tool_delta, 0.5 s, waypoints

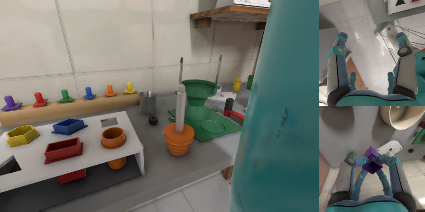R 449 77 598, -31 94 16, -90 -34 28, 30, tips 0 -20 123, 21 0 124, 0 23 124, -22 0 123. L -342 -84 -31, 0 100 0, 56 0 83, 126, tips 0 73 123, 73 0 123, 0 -73 123, -73 0 123. Base. Head -56 25. Camera 245, 0 43 90, 100 0 0

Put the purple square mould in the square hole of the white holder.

R553552511481512437485t500508496i487500495m500487495r508500497 B500500500
